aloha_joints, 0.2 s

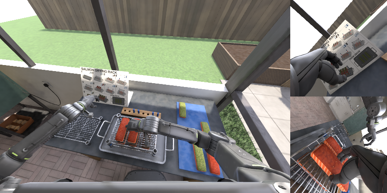R joints 35 24 -73 116 28 -61 -4, 369 68 125, 27 0 -96, 16 99 4, 42, tips 13 11 105, 20 65 105, 6 65 105, -8 35 47, -18 35 42. L joints 2 59 -18 111 22 -34 36, 529 331 178, 39 -1 -92, -91 14 -39, 27, tips 13 -19 105, 20 -59 105, 6 -59 105, -8 -34 56, -18 -33 50. Torso joints 874. Base. Head 0 49. Camera 131 1 702, 66 0 -75, 0 -100 0
[0.029, 1.034, -0.311, 1.941, 0.391, -0.601, 0.634, 0.33, 0.013, -0.019, 0.105, 0.020, -0.059, 0.105, 0.006, -0.059, 0.105, -0.008, -0.034, 0.056, -0.018, -0.033, 0.050, 0.608, 0.425, -1.274, 2.033, 0.493, -1.066, -0.076, 0.52, 0.013, 0.011, 0.105, 0.020, 0.065, 0.105, 0.006, 0.065, 0.105, -0.008, 0.035, 0.047, -0.018, 0.035, 0.042, 0.874, 0.000, 0.000, 0.000, -0.001, 0.849]

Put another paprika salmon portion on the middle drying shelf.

[0.028, 1.035, -0.311, 1.941, 0.391, -0.600, 0.634, 0.33, 0.013, -0.019, 0.105, 0.020, -0.059, 0.105, 0.006, -0.059, 0.105, -0.008, -0.033, 0.055, -0.018, -0.033, 0.050, 0.608, 0.426, -1.274, 2.034, 0.494, -1.066, -0.076, 0.34, 0.014, 0.026, 0.103, 0.019, 0.058, 0.105, 0.005, 0.058, 0.103, -0.008, 0.035, 0.047, -0.018, 0.035, 0.042, 0.874, 0.000, 0.000, 0.000, 0.000, 0.849]
